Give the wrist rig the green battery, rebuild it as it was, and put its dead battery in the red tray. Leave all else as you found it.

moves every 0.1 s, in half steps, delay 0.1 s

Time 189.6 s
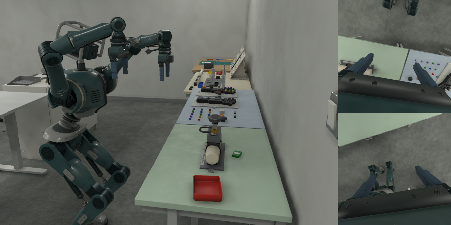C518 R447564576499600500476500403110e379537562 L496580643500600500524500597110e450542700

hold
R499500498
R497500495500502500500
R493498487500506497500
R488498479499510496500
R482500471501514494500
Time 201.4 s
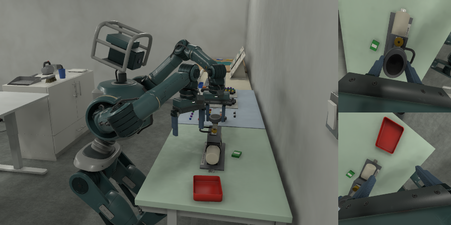C518 R517603507500600501417500444110e467574456 L551611560500600500402500520054e521540627

R501498504500500500460 L500434507
R518498522500500500460 L507458530
R535496546500500500460e540472528 L515480558
R550492570500500500460e554456545 L519514582
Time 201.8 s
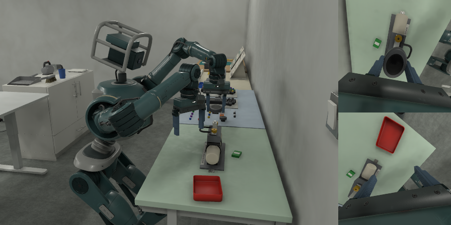C518 R518603508500600501417500444099e469573457 L552600562500600500402500520054e519538630

R561490582500502500460e570458560 L519544592e515516583
R567490587500502500460 L520556594e520528589
R568490589499500498464 L523558594e524542591
R567490590 L520558594e523554594
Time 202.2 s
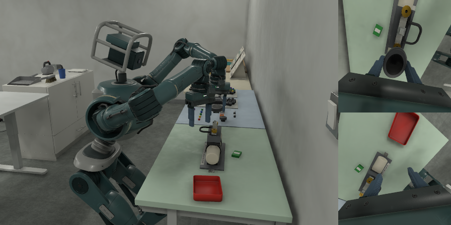C518 R531601525499600500417500444067e484565470 L556607581500600500402500520054e521541647

R564494587 L520558594e515556590
R561512579500502500500 L520558594e509558585
R552534566 L521558591e503560579
R531548540 L521564588e499564574
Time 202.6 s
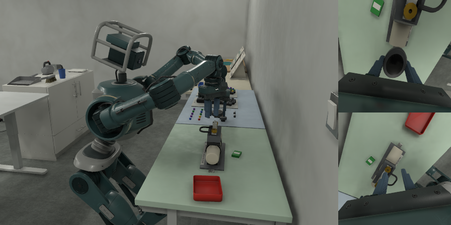C518 R546601545499600500417499445036e500562490 L561621604500600500402500520054e524556671

R509548513 L520568586e496568570
R500530500 L517574579e492570565
L514580568e493566549
L511582546
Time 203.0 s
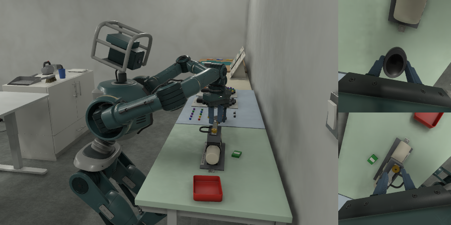C518 R549610548500600500417500445036e502565491 L565637621500600500402500520054e523571684

L506574525
L503556508e507536507
L501536502e506530505
L500518500
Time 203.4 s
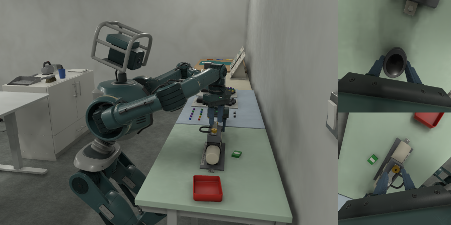C518 R549609548500600500417500445036e502565491 L566650626500600500402500520054e524577686

L500504500
hold
hold
R498524501 L500504500500500500516
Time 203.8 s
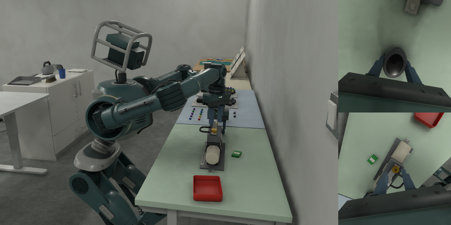C518 R548609548500600500417500445036e502565491 L566652626500600500402500520054e524579686

R494546502
R496550501
R497536500500500500495 L499494498
R500520500 L499476498
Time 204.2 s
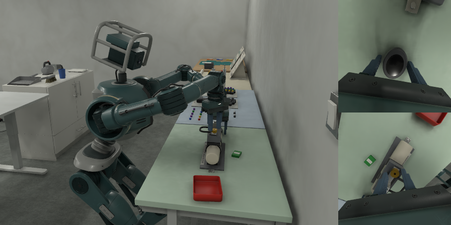C518 R548618548500600500417500445036e502568489 L566652626500600500402500520070e524579686

R500508500 L500452500
L500428500500490500500
L500414500500478500464
L500406500500470500500e488464497
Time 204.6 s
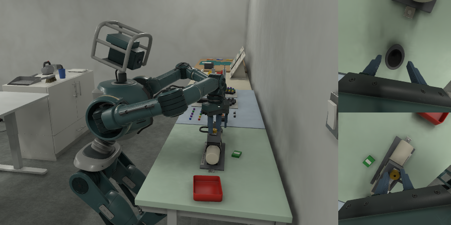C518 R548619548500600500416500445031e503569489 L566641626500600500401500515070e523576687

R500498500500500500484 L500402500501468502500e488460494
L500402500501468502500e490462493
L500410500500468500500e491466491
R500500500 L498428501500474500500e491472491
